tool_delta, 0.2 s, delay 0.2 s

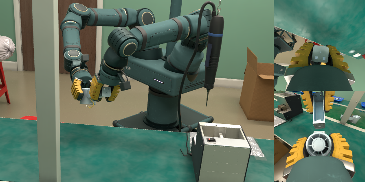R -128 490 1125, 42 34 -85, -84 -22 -50, 51. L -78 447 1037, -29 94 18, -89 -19 -42, 27. Camera 615, 3 38 93, 100 -7 0

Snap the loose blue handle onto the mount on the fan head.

R500500500500500500490 L500500500500500500478
